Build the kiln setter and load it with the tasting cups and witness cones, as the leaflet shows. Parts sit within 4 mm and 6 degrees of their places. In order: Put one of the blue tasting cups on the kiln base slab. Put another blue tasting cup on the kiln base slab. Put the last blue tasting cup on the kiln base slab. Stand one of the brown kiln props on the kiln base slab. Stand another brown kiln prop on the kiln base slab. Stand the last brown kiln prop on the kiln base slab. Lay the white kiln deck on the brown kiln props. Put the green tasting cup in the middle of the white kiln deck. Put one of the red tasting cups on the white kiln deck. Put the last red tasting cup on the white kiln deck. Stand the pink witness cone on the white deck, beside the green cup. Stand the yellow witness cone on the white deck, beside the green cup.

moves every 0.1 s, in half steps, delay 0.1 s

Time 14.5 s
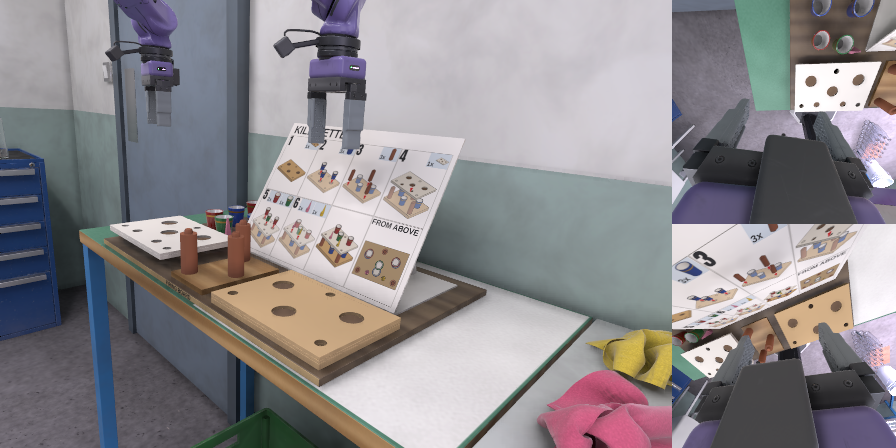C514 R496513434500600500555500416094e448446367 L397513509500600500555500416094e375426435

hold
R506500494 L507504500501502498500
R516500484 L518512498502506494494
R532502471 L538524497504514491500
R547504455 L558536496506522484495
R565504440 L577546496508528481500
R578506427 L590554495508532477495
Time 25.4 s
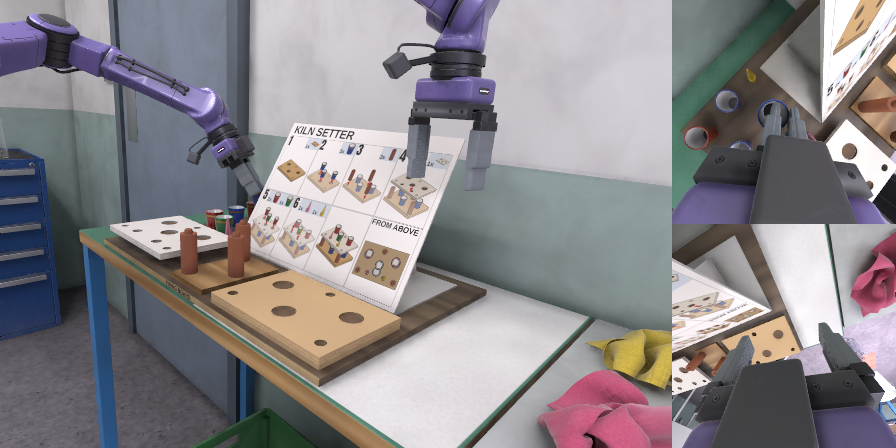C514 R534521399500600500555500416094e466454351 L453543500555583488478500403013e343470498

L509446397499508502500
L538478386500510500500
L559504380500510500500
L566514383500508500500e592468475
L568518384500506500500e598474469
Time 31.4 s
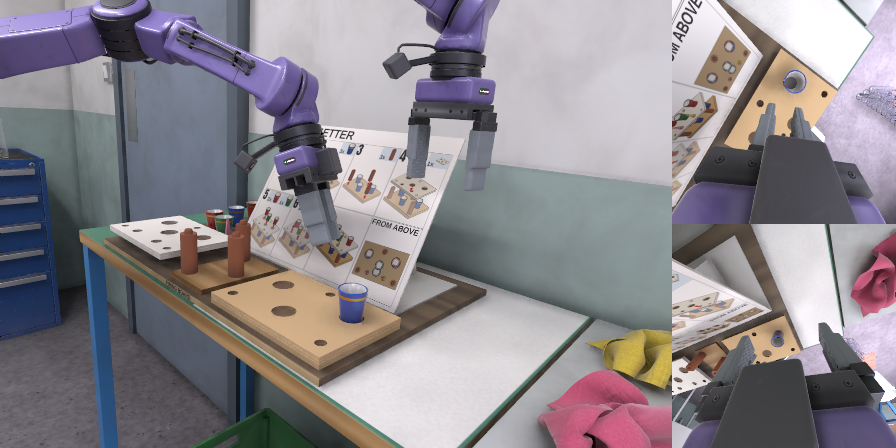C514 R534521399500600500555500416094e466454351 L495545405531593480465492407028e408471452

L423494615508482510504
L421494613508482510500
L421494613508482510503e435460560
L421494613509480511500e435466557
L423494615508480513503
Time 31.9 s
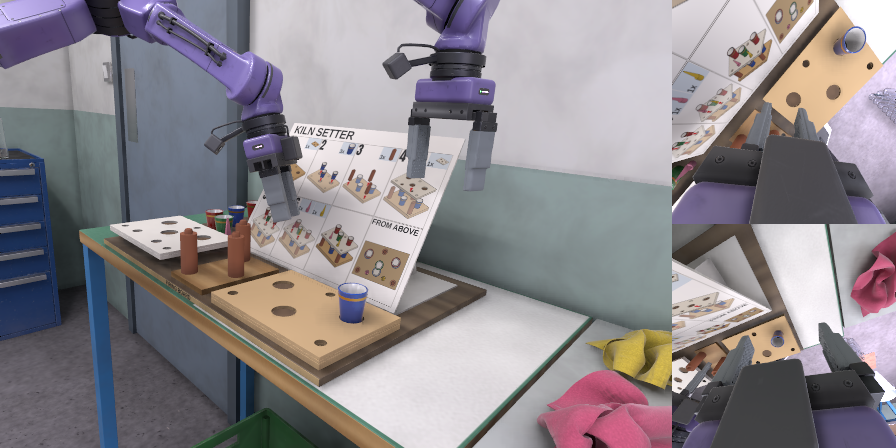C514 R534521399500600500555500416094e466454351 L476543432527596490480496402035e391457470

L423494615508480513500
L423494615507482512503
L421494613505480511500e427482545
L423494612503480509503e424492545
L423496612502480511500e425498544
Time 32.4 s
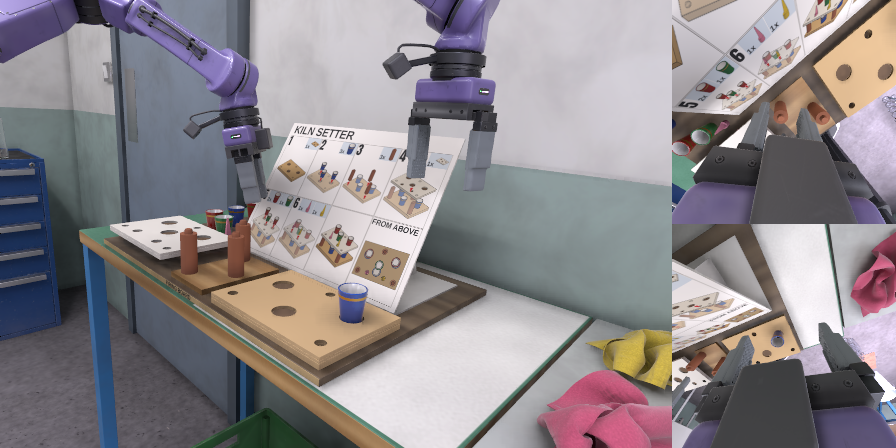C514 R534521399500600500555500416094e466454351 L460541457521598498495499400044e375452480

L428500615501480513504e430504540
L433502619500480514500e437510537
L440508621498480513503
L448514624499480512500
L457520628499480512503
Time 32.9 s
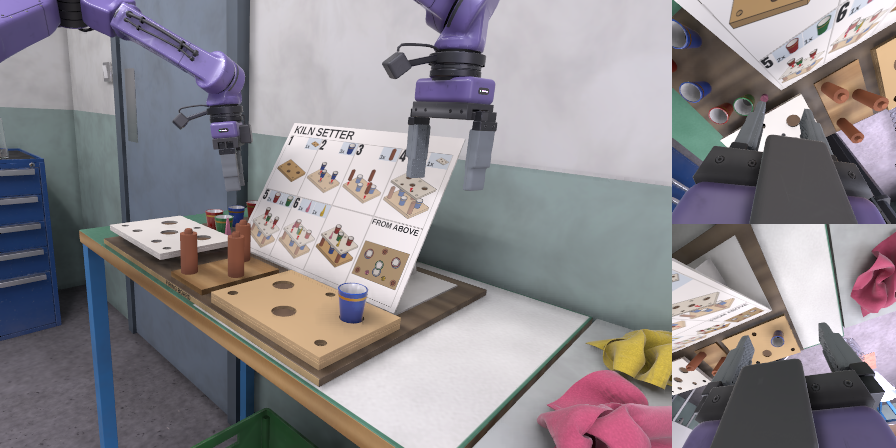C514 R534521399500600500555500416094e466454351 L445542482512599500510498401051e361455488

L466524629499480512500e488532521
L475528628499480512503e501538520
L481532629499480512500e513542516
L485534620499480512503e524540511
L486538606501482510500e526540508
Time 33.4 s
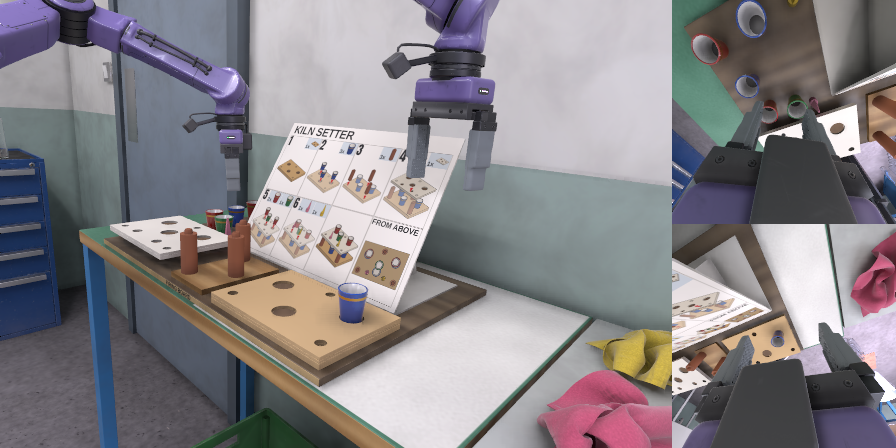C514 R534521399500600500555500416094e466454351 L440548511504600499526498403060e362463492

L490538580500486507500
L494540549502494504500
L499534523
hold
hold
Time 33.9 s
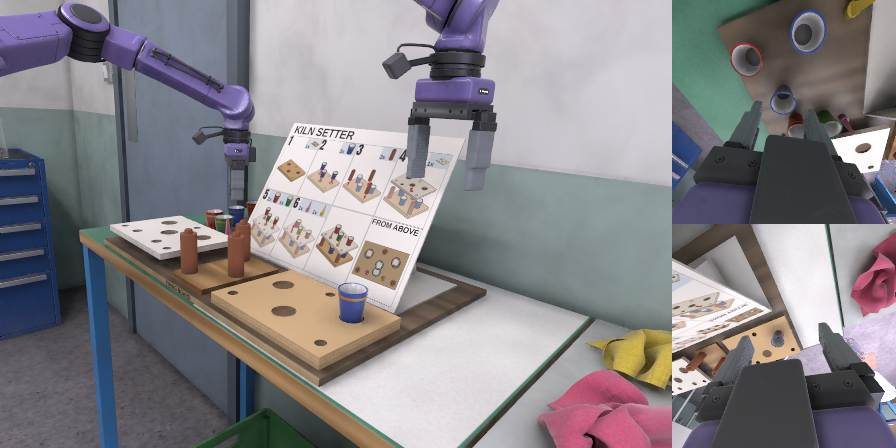C514 R534521399500600500555500416094e466454351 L438556522500600500531500405060e366469493

hold
hold
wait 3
L500510500
L500522500
L500536500
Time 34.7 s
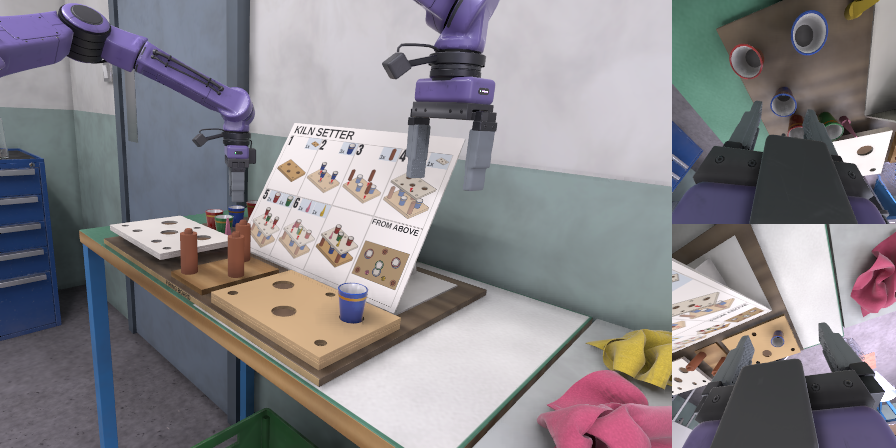C514 R534521399500600500555500416094e466454351 L438557522500600500531500405060e366469493

L500544500
L500544500
L500536500
L500520500
hold
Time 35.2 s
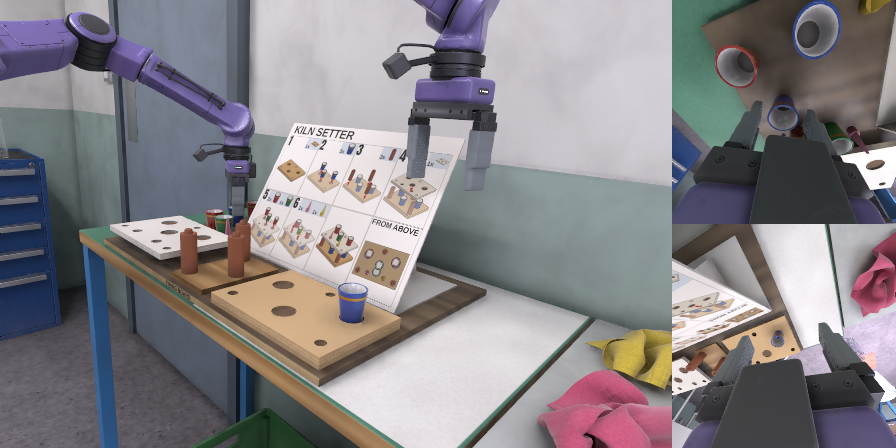C514 R534521399500600500555500416094e466454351 L438566522500600500531500405060e369473494

hold
hold
L500500500500500500460
L500500500500500500460
L500500500500500500460
L500500500500500500490
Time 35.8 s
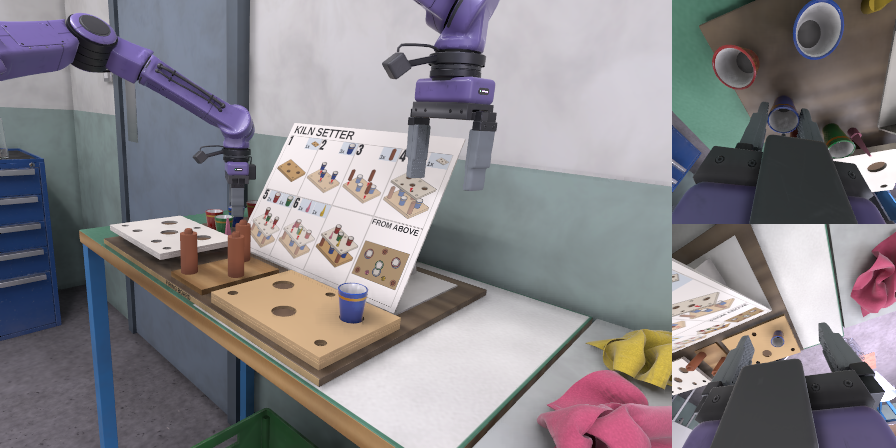C514 R534521399500600500555500416094e466454351 L438566522500600500531500405040e369473494

L500492500500500500490
L501476498500500500490
L502454489
L505432472e482462495
L510418449e480454491
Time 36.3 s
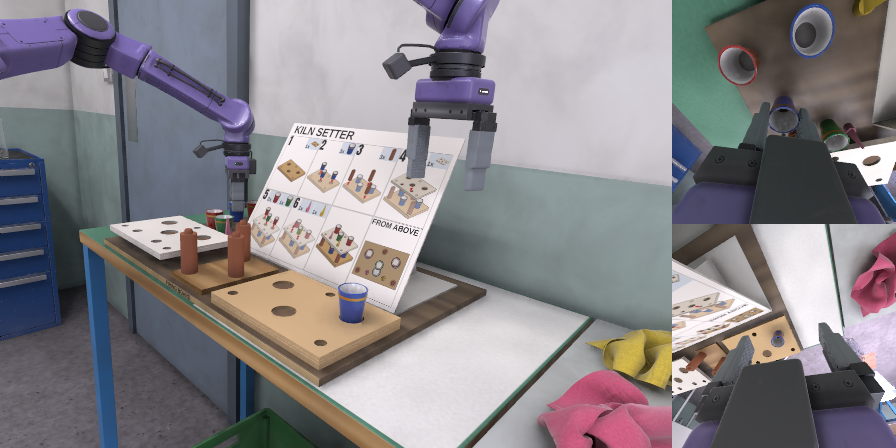C514 R534521399500600500555500416094e466454351 L439559520501600500531500405040e367469493

L515410428
L520410410
L525414399
L529426392
L536440385e521456466
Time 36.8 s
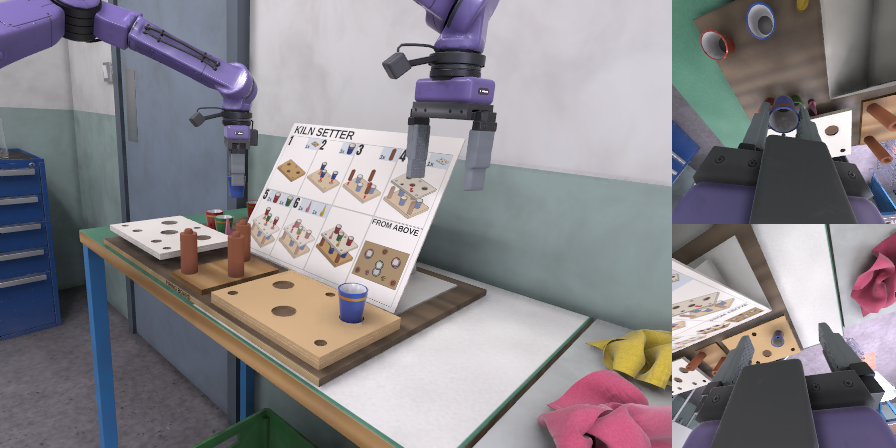C514 R534521399500600500555500416094e466454351 L443540501501600500531500405040e365456488

L541462381e533466465
L546480377e546476461
L552496376e556482456
L555508378e563490453
L557512379e568496449
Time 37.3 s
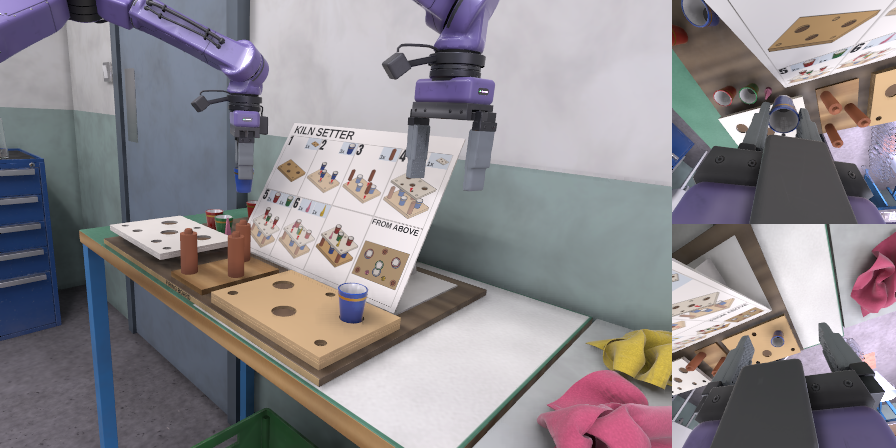C514 R534521399500600500555500416094e466454351 L454536474500600500531500405040e376451479

L557516379e568500445
L555516378e568506442
L555516378e568510438
L555514378e566514434
L557514379e565518428
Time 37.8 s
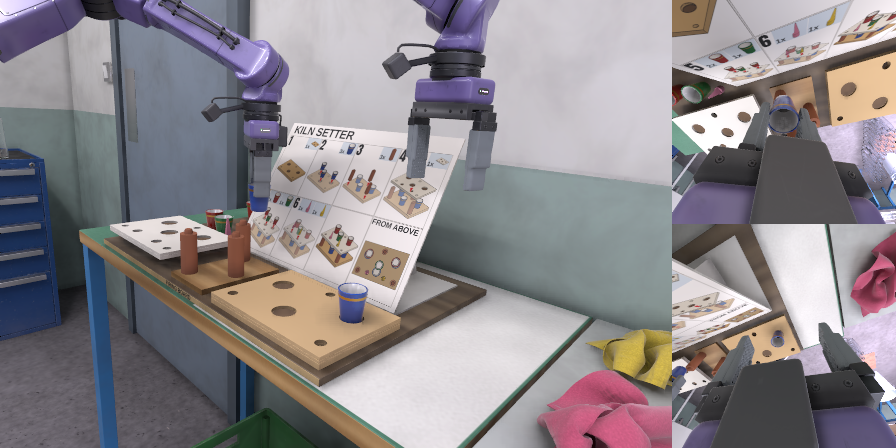C514 R534521399500600500555500416094e466454351 L466539448500600500531500405040e391452465

L557516379e565526425
L557520379e561534423
L551534392
L540552416
L525562445
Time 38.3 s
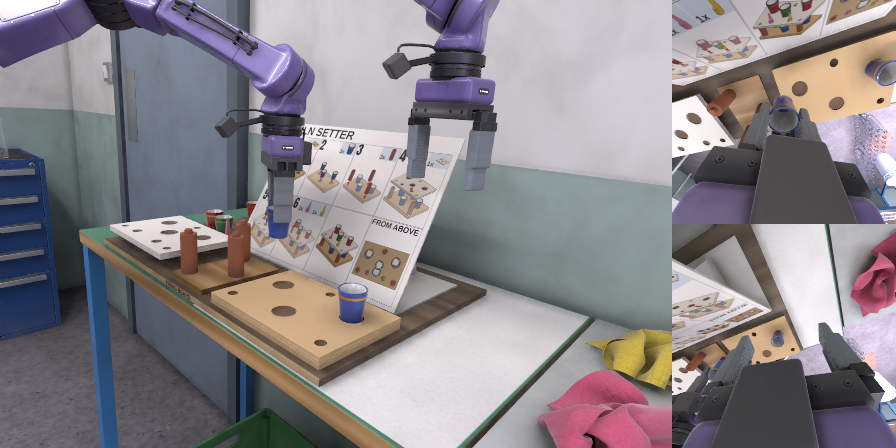C514 R534521399500600500555500416094e466454351 L478546423500600500531500405040e405460449

L513560473
L506542492
L502522501
hold
hold
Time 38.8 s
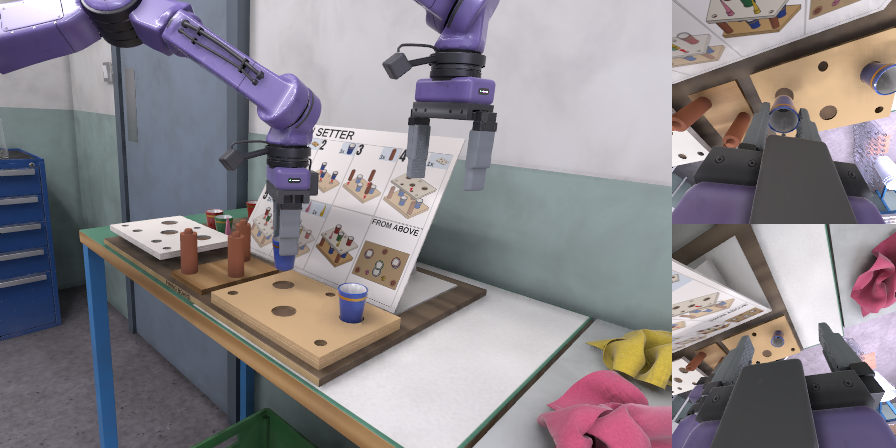C514 R534521399500600500555500416094e466454351 L480554419500600500531500405040e408465446

hold
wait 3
L498510499
L499522497
L499532497
L501534498
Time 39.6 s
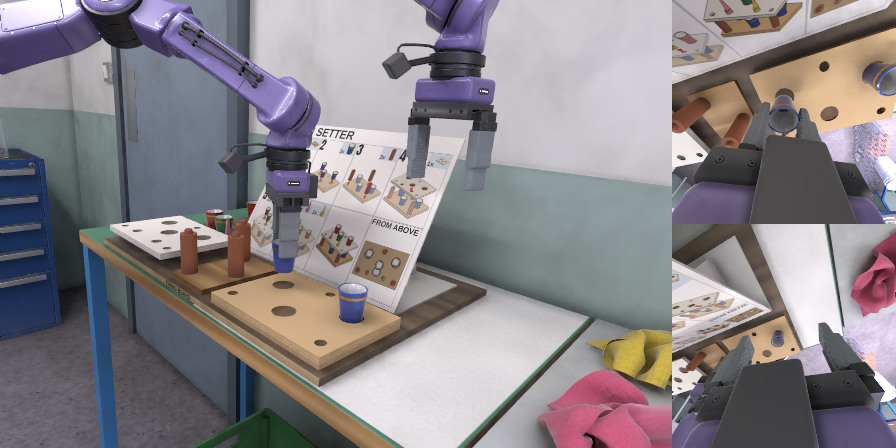C514 R534521399500600500555500416094e466454351 L480557419500600500531500405040e408467445

L500530500
L500526500
L500516500
hold
hold
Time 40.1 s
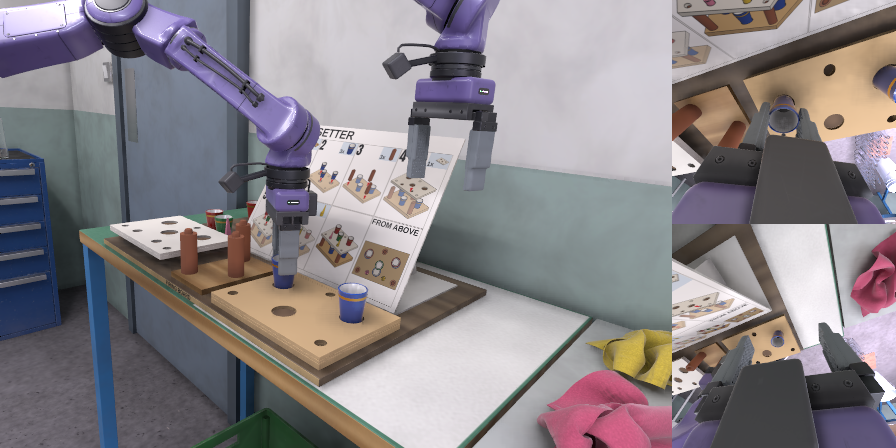C514 R534521399500600500555500416094e466454351 L480562419500600500531500405040e409469445

hold
L498500499500500500520
hold
hold
hold
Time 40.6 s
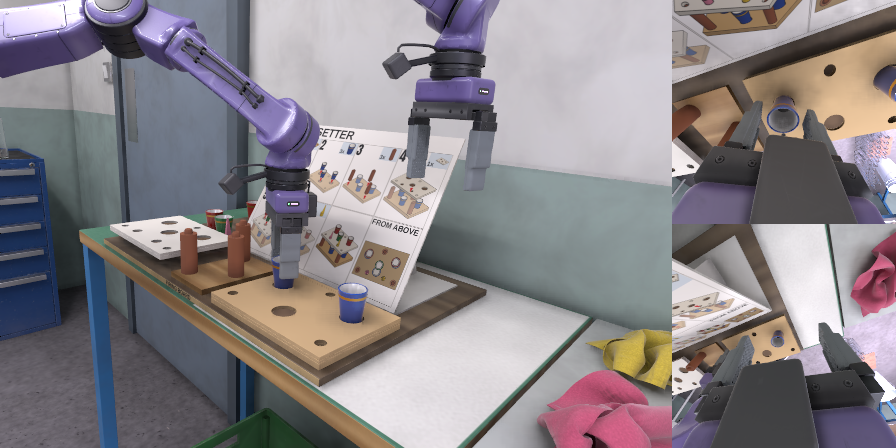C514 R534521399500600500555500416094e466454351 L480563419500600500531500405060e409469445

L500490500
L500474500
L498450506e487474513
L494426513e479460520
L482424538501500498500e467448538
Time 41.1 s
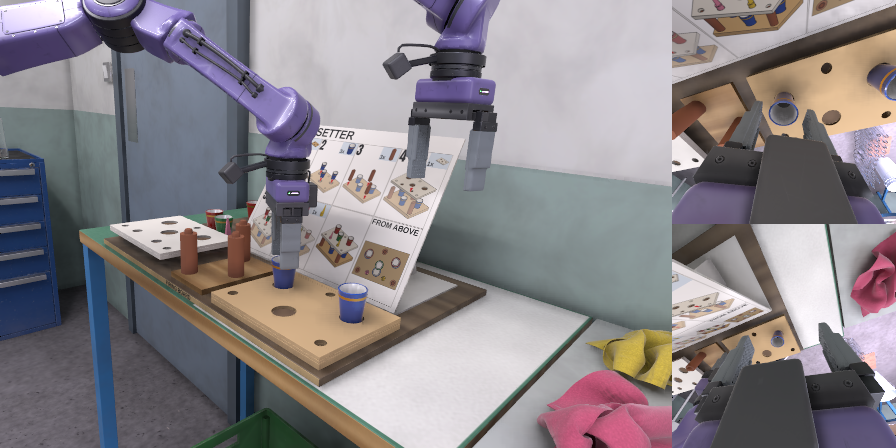C514 R534521399500600500555500416094e466454351 L479555420500600500531500405060e408465446

L466438576501498496500
L450460606501500496500
L445474622501500496500
L442482625502500494500e429464580
L442484625503500495500e426472578
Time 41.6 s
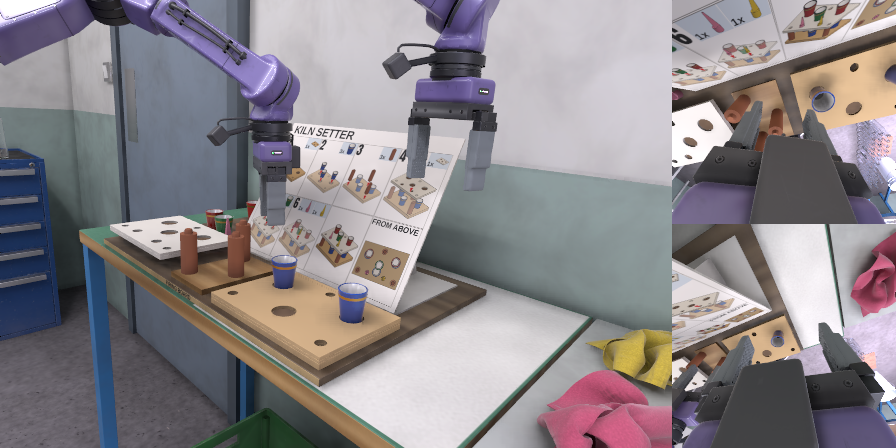C514 R534521399500600500555500416094e466454351 L470546441505600501531499405060e395453461

L442484625503500495500e423478576
L442482625503500495500e423482569
L442482625502500494500e420488565
L442482625502500494500e418494561
L444482626502500494500e419502556
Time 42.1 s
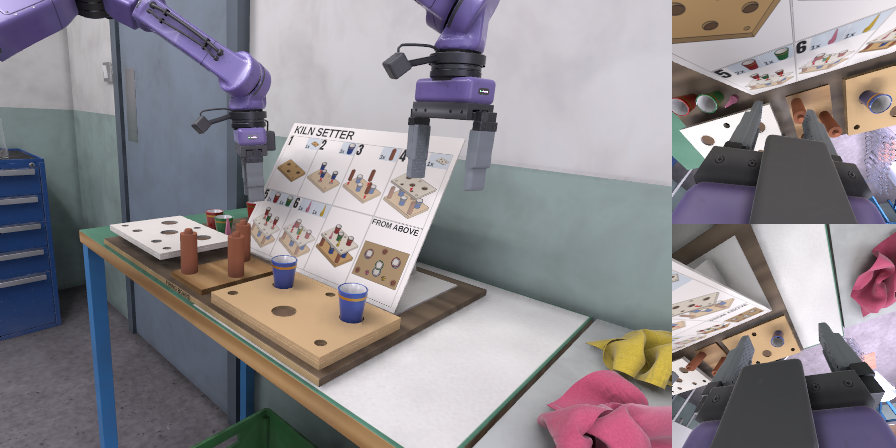C514 R534521399500600500555500416094e466454351 L457542469510599502531499405060e377450477

L447486629503498495500e422510551
L459490629503498495500e436518546
L479494633503500495500e454528539
L502502634503500495500e483538532
L526510633504500493500e509550526
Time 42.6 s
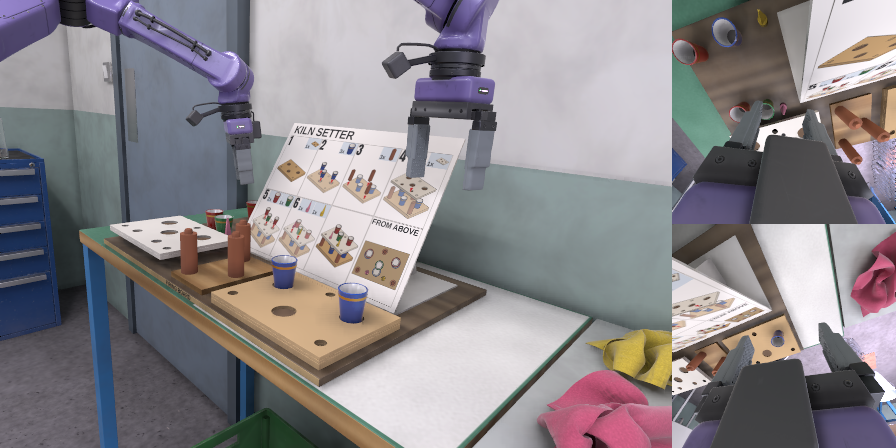C514 R534521399500600500555500416094e466454351 L450540498514599504531499405060e364455487

L547518628503500492500
L560526622503500492500
L561540606
L552560583503500495500
L538568554
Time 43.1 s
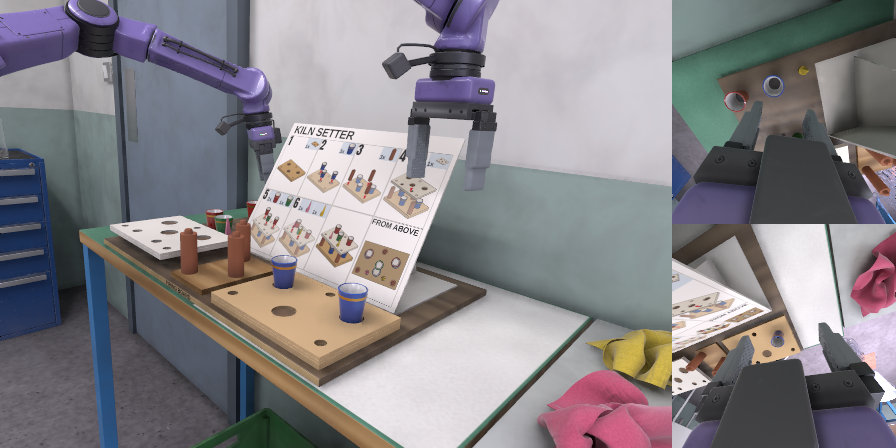C514 R534521399500600500555500416094e466454351 L461547523518598505531499405060e376470489

L523564527
L511544509
L504524501
hold
hold
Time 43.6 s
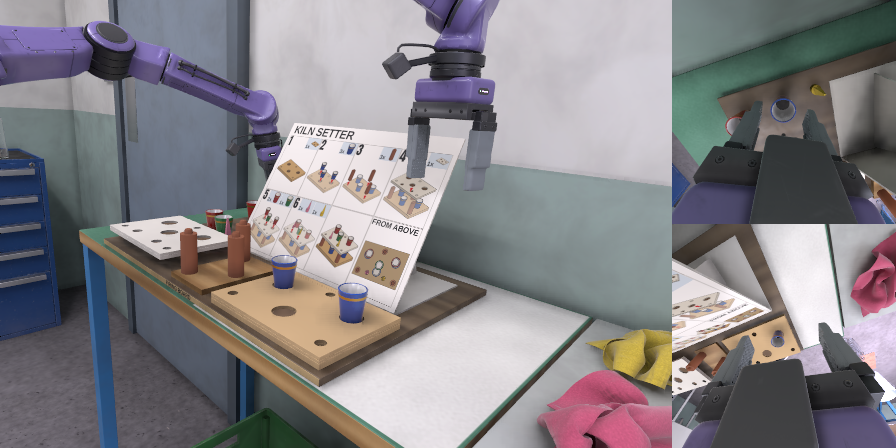C514 R534521399500600500555500416094e466454351 L463556527519598506531500405060e381477488

hold
L501500498
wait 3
L500510500
L500522500
L500536500
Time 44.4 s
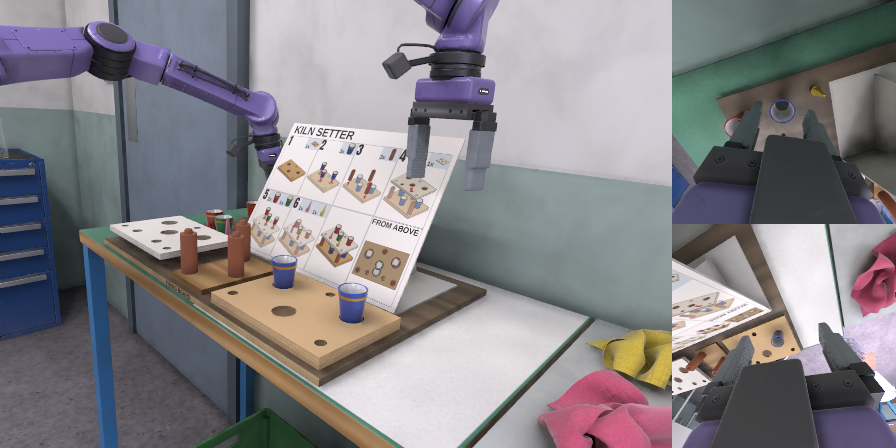C514 R534521399500600500555500416094e466454351 L463557527519598506531500405060e381478488

L503544499
L503542499
L501536498
L500520500
hold
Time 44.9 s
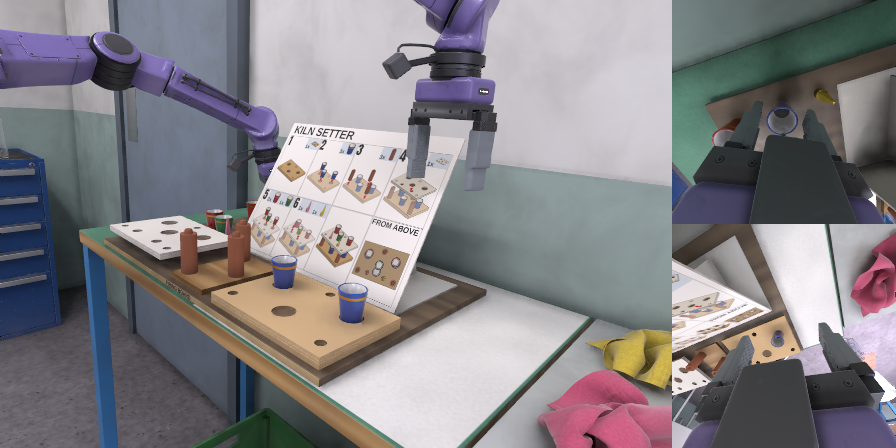C514 R534521399500600500555500416094e466454351 L464566527519598506531500405060e383482488

hold
L500500500
L500500500500500500460
L500500500500500500460
L500500500500500500460
L500500500500500500490
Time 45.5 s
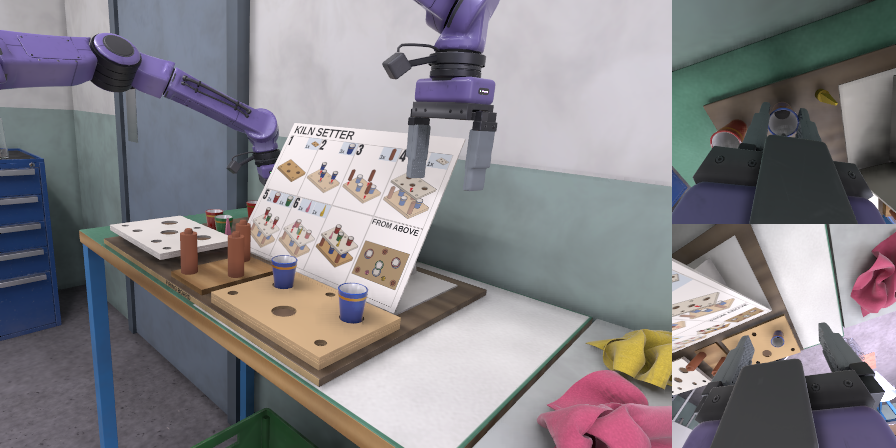C514 R534521399500600500555500416094e466454351 L464566527520598506531500405039e383482488

L500500500500500500490e492508504
L500500500500500500490e486518510
Le481526514
Le478532514
L500500500e479532513
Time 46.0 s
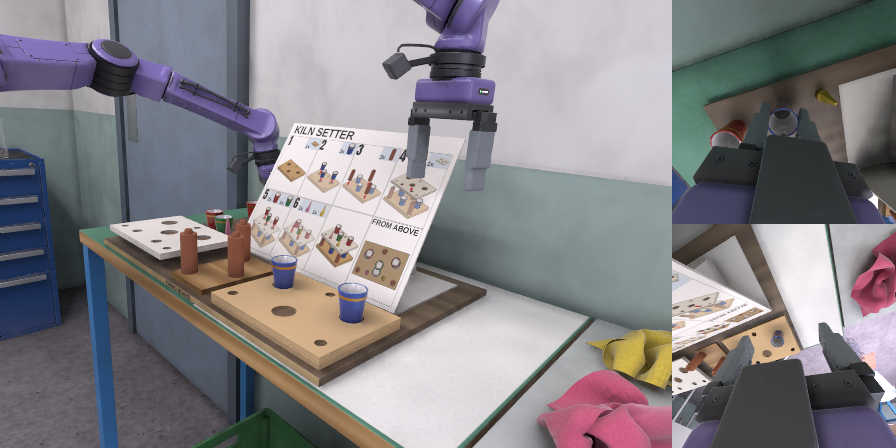C514 R534521399500600500555500416094e466454351 L464566527519598506531500405039e381486490

Le485532512
Le483530510
Re499502502 L500490500e486522507
L500476500e484506506
L496450495e479488510
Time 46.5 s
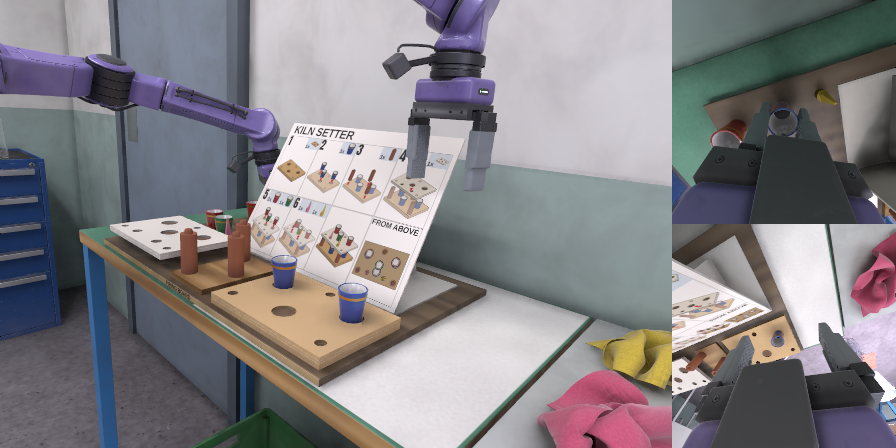C514 R534521399500600500555500416094e466454351 L464565527520598506531500405039e378492492

L492422490
L483402474500500500500
L474392453
L460400430
L446414411e422446520
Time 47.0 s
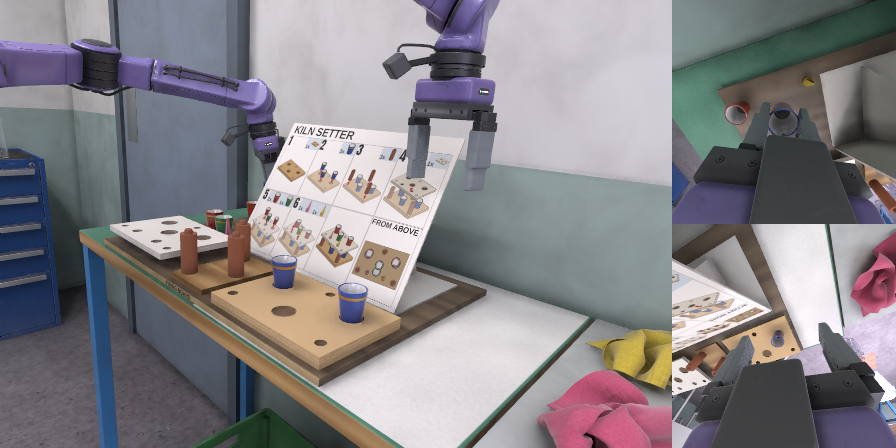C514 R534521399500600500555500416094e466454352 L460545520520598507531500405039e368481495

L442432396e424460516
L445446384e436466510
L459460374e460468502
L478472367e486470496
L500482363e515470488
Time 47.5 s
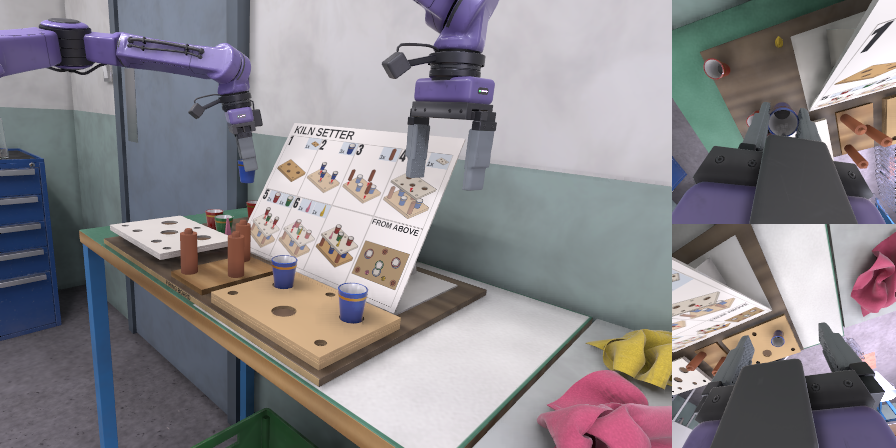C514 R534521399500600500555500416094e466454352 L450533495520598507531500405039e355472497

L522490363e544472481
L536498363e563474475
L544504366e577478468
L548506368e583478459
L549504369e584478453
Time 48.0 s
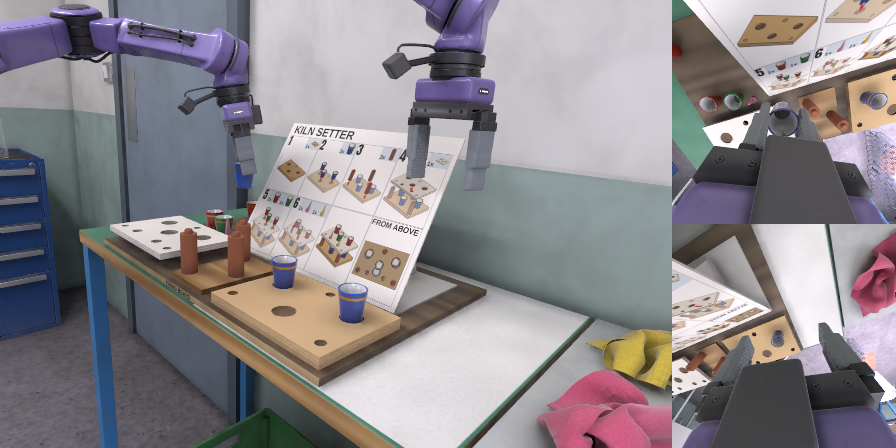C514 R534521399500600500555500416094e466454352 L457532465519598506531500405039e369467491

L549504369e586478444
L549504369e587484438
L549504369e585488431
L551504370e582494425
L551504370e579496418
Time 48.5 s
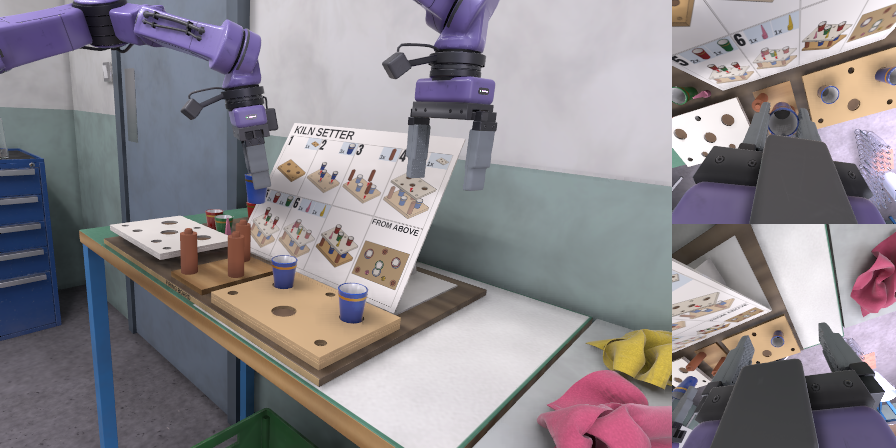C514 R534521399500600500555500416094e466454352 L468533437519598506531500405039e388463477

L550504372e576502411
L548504371e571504405
L548504371e565510399
L548516375e561522399
L545538386e556544405
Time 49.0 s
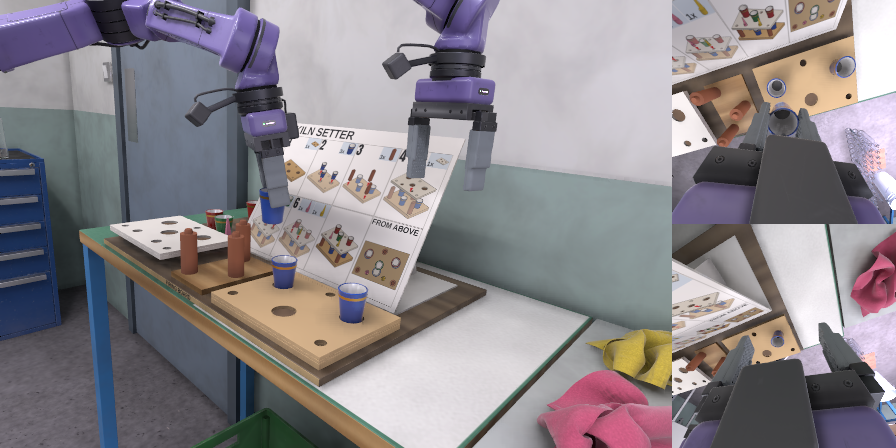C514 R534521399500600500555500416094e466454352 L479534408519598506531500405039e404465456

L536566411e547560426
L522588445e532558452
L511590476499500497500e519552479
L503576495
L501550503
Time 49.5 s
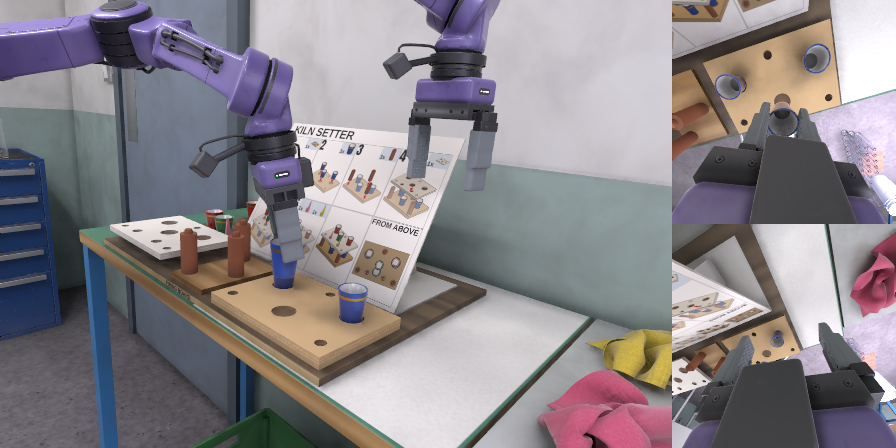C514 R534521399500600500555500416094e466454351 L484551395520598506531500405039e411476445

hold
hold
L500500500
L500500500
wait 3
L498510499
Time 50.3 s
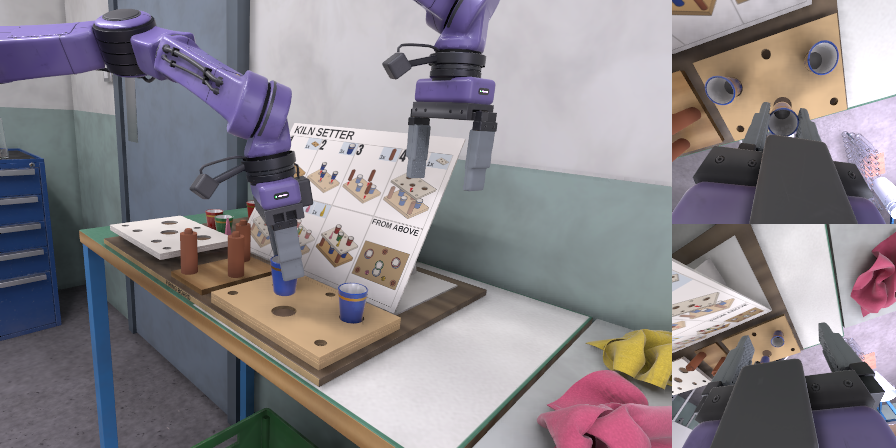C514 R534521399500600500555500416094e466454352 L484554396520598506531500405039e412478445

L498522499
L501532498
L501534498
L501532498
L500526500
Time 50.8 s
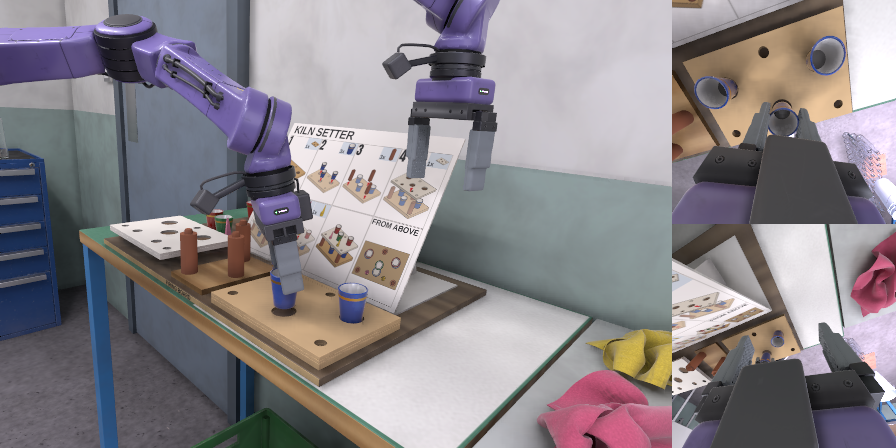C514 R534521399500600500555500416094e466454352 L484560395520598506531500405039e412480443

L499516502
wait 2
L500500500
hold
L500500500500500500521
hold
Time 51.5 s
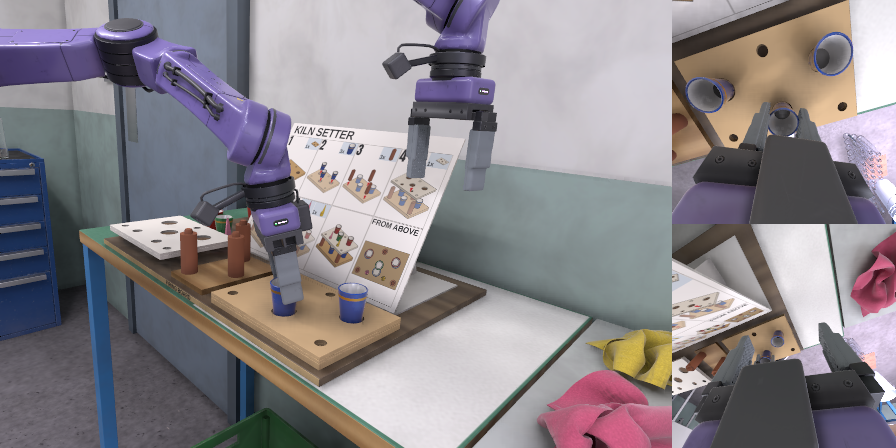C514 R534521399500600500555500416094e466454352 L484563396520598506531500405039e412481443

hold
hold
L498496499
L500484500
L500466500e498490506
L500442500
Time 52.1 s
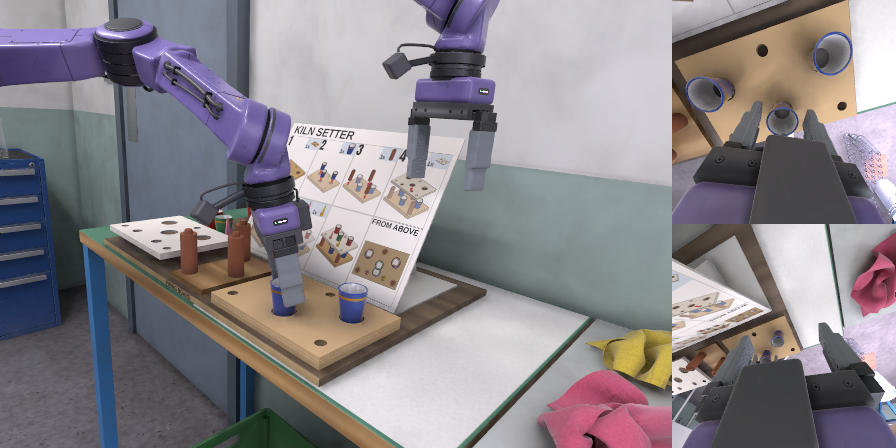C514 R534521399500600500555500416094e466454352 L484561395520598506531500405060e412480444

L498426499
L500426500
L500440500
L500466500
L500484500
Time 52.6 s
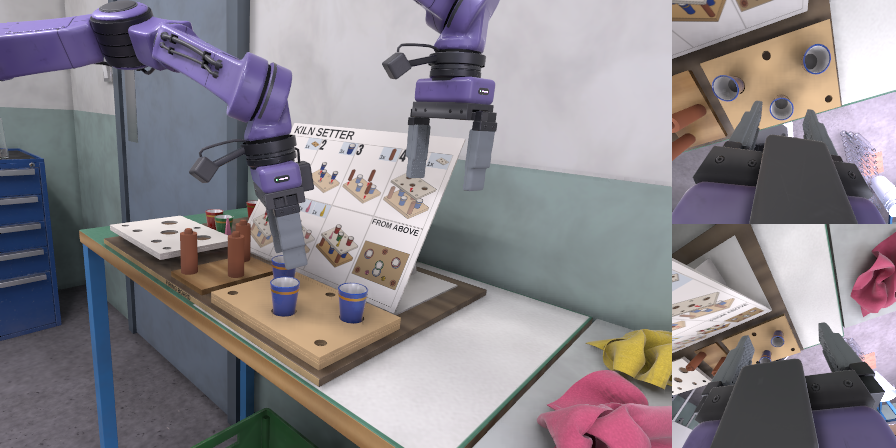C514 R534521399500600500555500416094e466454352 L484547395520598506531500405060e411473444

hold
hold
hold
B496500496
B483500484
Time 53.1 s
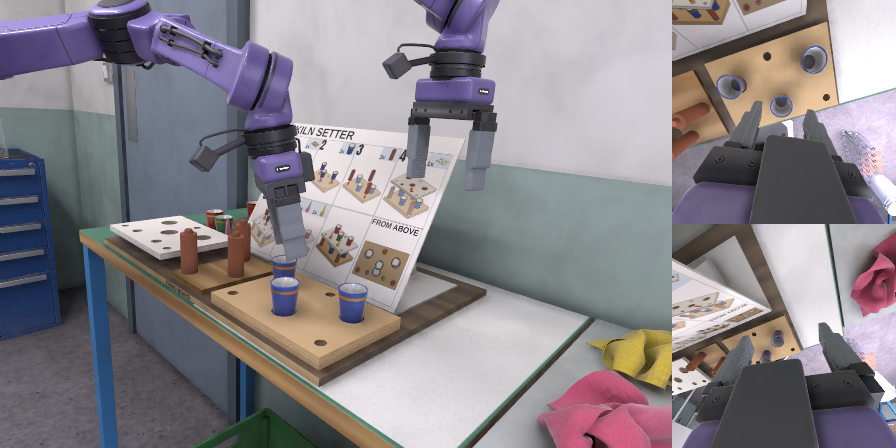C514 R534521399500600500554500416094e466454351 L484546395520598506531500405060e410473444

B468501469
R492494490 B457502457
R487488484 L487492487 B455502456
B461501465
B477500480
